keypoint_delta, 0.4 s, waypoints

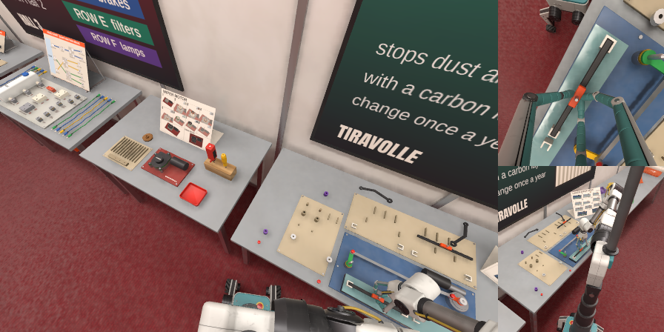R 559 1126 67, -1 100 -1, 47 2 88, 8, tips 0 -21 198, 4 3 199, -5 3 198. Base. Camera 1179, 0 83 55, 100 1 0

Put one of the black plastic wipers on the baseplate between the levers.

R500501500493499488505499512t500497501i514508500m487507501 B500500500
